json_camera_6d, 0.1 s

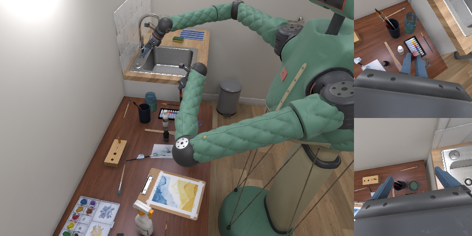R -200 -426 1520, -63 55 55, 8 -66 75, 109. L 25 -181 1417, -41 29 87, 76 -42 50, 12. Base. Camera 1130, 2 -75 -66
{"right": {"position": [-0.200, -0.426, 1.520], "rotation": [-0.770, -0.516, -0.374, 0.079, -0.660, 0.747], "gripper": 0.109}, "left": {"position": [0.025, -0.181, 1.417], "rotation": [-0.506, -0.862, 0.044, 0.758, -0.419, 0.500], "gripper": 0.012}, "base": [0.000, 0.000, 0.000]}

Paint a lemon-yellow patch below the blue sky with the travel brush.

{"right": {"position": [-0.200, -0.426, 1.520], "rotation": [-0.770, -0.517, -0.374, 0.080, -0.659, 0.748], "gripper": 0.109}, "left": {"position": [-0.009, -0.154, 1.388], "rotation": [-0.543, -0.839, 0.031, 0.717, -0.444, 0.537], "gripper": 0.000}, "base": [0.000, 0.000, 0.000]}
